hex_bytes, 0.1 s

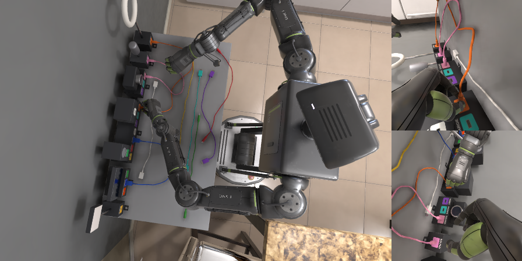R -104 974 437, -57 73 37, -55 -1 -83, 20, tips 15 22 124, 15 71 125, 6 44 74, -10 40 66, -21 39 59. L -245 1082 262, -80 58 16, -22 -4 -97, 0, tips 17 -39 124, 17 -59 126, 7 -45 63, -10 -43 56, -22 -41 51. Base. Camera 1131, 0 99 14, 100 -1 0

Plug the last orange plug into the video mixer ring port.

7FE804806800800800C988008008008008008008008008008008008008008008008257E97DC80D8187CFFFF800800800800800800800800800800800800800800800800800800
